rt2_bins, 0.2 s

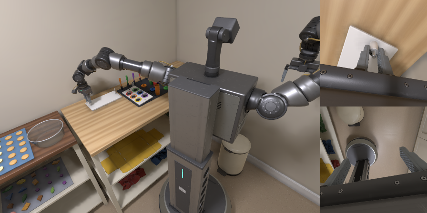R 427 -310 272, 0 0 -100, 0 -100 0, 110. L -171 841 58, 1 1 -100, -8 100 1, 19. Base. Camera -635 -289 754, 60 54 -59, 63 -77 -7

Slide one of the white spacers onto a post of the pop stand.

0 128 128 128 128 128 128 0 127 128 127 128 128 128 167 128 128 128
